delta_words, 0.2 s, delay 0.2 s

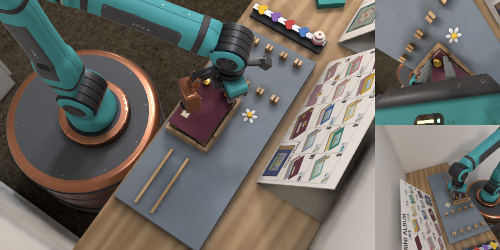R 51 1045 508, 0 100 0, 35 0 -93, 28. Base. Camera 1140, -5 93 37, 100 5 0

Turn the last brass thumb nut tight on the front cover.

R right 0 ccw 56 B500500500
